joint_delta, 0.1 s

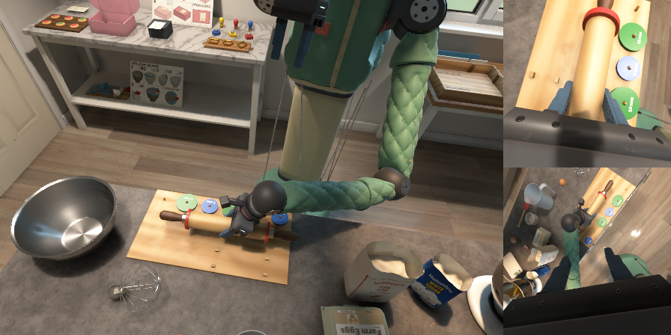R joints 148 30 -122 128 -71 64 113, 590 -49 510, 36 -1 -93, -45 -88 -16, 60. L joints 39 13 -44 94 -128 83 -27, 791 -109 56, 12 -52 -84, -97 -22 0, 49. Torso joints 838. Camera 1188 84 824, -63 -20 -75, -37 93 5

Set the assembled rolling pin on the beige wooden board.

R500501500501500500501500 L491497502494491494491490
